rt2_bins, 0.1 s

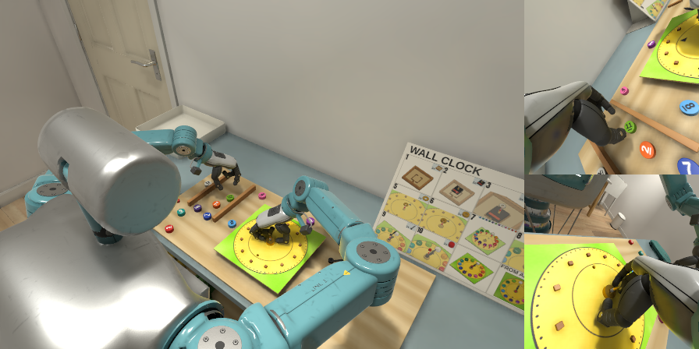R 480 -6 40, 0 -1 -100, -45 89 -1, 17, tips 17 24 106, 17 69 108, 6 44 74. L 557 234 81, 0 0 -100, -91 42 0, 21, tips 15 -22 124, 15 -72 126, 6 -44 74. Base. Camera -8 -421 801, 58 52 -62, 64 -77 -4

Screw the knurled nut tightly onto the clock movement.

0 127 129 128 128 128 168 208 128 128 128 128 128 128 128 128 128 128 128 128 128 128 128 200 128 128 128 128 128 128 128 128 128 128 128 128
